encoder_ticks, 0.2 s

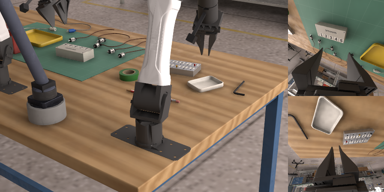R joints 13 20 88 52 85 -7, 452 -201 912, 32 16 -94, -36 93 3, 18. L joints -20 0 107 59 65 -17, 351 343 938, 35 -32 -88, 7 95 -31, 75. Camera -702 -936 1398, 69 59 -42, 64 -77 -3
2195,2273,3048,2640,3019,1968,18,1821,2050,3261,2723,2791,1849,75

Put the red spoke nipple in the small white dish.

2237,2371,2923,2679,3048,1992,18,1821,2050,3261,2723,2791,1849,75
